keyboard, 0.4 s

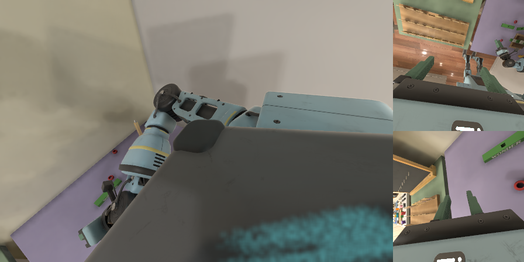R -316 491 73, -77 63 -11, 34 55 76, 38. L -418 12 -253, 0 100 0, 46 0 89, 110. Base. Head -63 45. Camera 621, 0 71 71, 100 0 0

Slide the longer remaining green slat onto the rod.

R> a33 f31 w47 k1 e29 l14
